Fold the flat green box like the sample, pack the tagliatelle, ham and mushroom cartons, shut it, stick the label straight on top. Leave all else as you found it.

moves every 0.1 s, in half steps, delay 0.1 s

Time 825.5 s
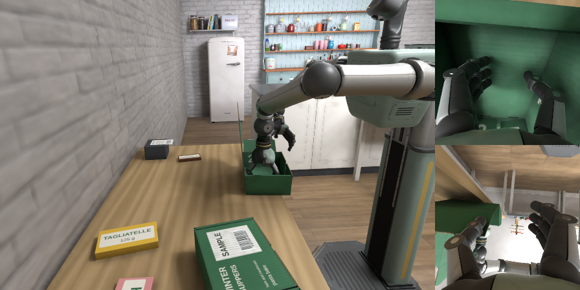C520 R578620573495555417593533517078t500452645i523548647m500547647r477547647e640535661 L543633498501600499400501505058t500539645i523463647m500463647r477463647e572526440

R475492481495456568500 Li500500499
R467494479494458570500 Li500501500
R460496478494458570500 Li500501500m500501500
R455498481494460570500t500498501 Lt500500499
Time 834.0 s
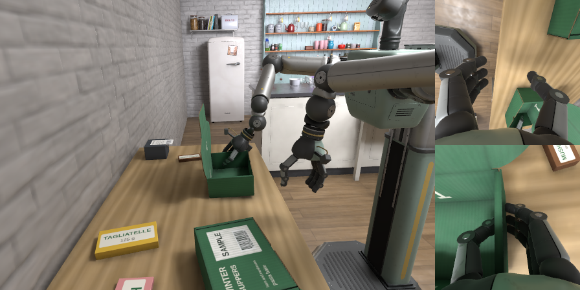C520 R502627539438578500499499600004t500481643i523503646m500503645r477502646e568525596 L560600425480598500404480483072t500546645i523456647m500456647r477456647e631517375

R430500502t500521491i500489495m500490495r500488494 L514492421499492506500
R433498501498498500500t500524488i500487493m500488494r500486492 L507496473
R453498501498498500500t500520491i500489494m500490495r500488494 L500498500
Rt500518492i500490495m500492496r500489494
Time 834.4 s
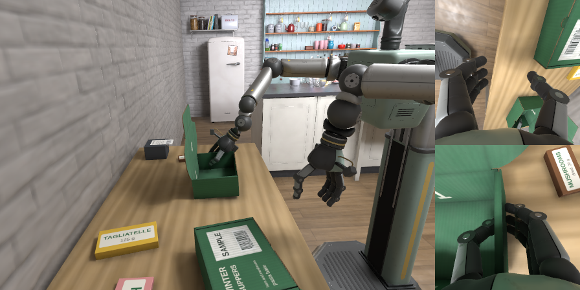C520 R487627539438578498497500600004t500481643i523503646m500503645r477502646e567528593 L562599410476597499405476478072t500546645i523456647m500456647r477456647e640521372

hold
R504496501i500491496
hold
hold
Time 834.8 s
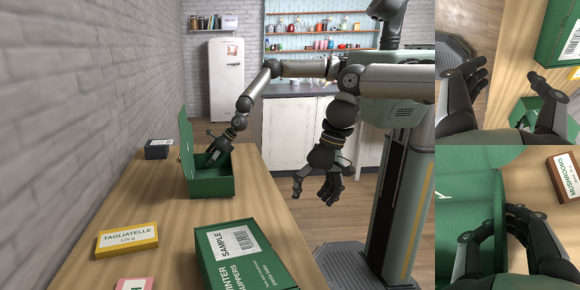C520 R486627538437578498497500600004t500481643i523503646m500503645r477502646e567528593 L562599410476597499405476478072t500546645i523456647m500456647r477456647e640521372

hold
R503500505 L501496504
L501496504
R503498505
